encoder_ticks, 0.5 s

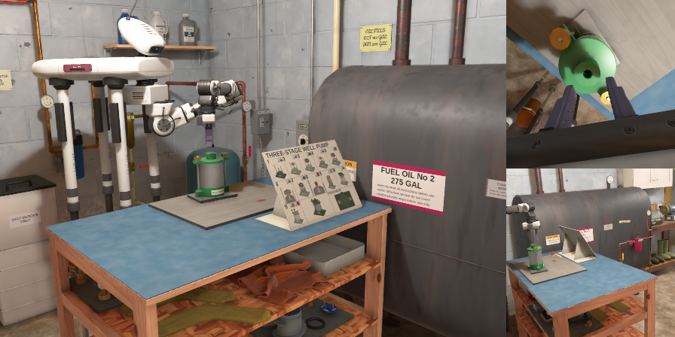R joints -36 109 70 127 62 93 61, 527 -190 241, 0 0 -100, 39 -92 0, 42. Torso joints 674. Base. Camera 1122 -1962 542, -22 95 -21, 97 22 -1
1638,3294,2839,3494,2758,3110,2747,42,674,0,0,2048

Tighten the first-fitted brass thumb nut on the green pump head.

1559,3290,2877,3485,2783,3090,2221,42,674,0,0,2048
